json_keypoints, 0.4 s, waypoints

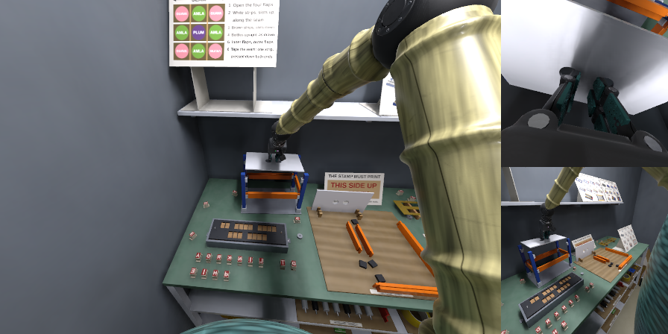R 908 -40 321, 47 7 -88, -8 100 3, 24. Base. Camera 138 8 805, 81 8 -58, 10 -100 0
{"arm": {"points": [852.3, -48.0, 426.4, 910.0, -61.7, 319.8, 906.7, -18.4, 321.3]}, "base": [0.0, 0.0, 0.000]}

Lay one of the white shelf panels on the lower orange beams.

{"arm": {"points": [851.2, -46.6, 416.5, 908.3, -53.6, 310.2, 906.1, -23.8, 311.2]}, "base": [0.1, 0.0, 0.001]}
